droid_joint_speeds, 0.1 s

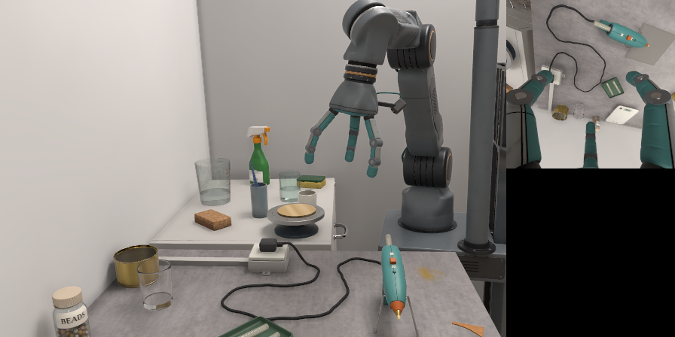R joints -78 25 63 -42 102 -42, 215 524 1049, 19 9 -98, 2 100 9, 120, tips 0 -70 149, 58 34 149, -58 34 149. Torso joints 344. Camera 67 1460 1269, 33 -92 -24, -94 -32 -6

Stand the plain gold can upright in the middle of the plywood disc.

[0.19, -0.19, 0.69, -0.15, -1.16, 0.69, 0.05, 0.000, 0.000, 0.000, 0.000, 0.000, 0.000, 0.000, 0.000, 0.000, 0.000]
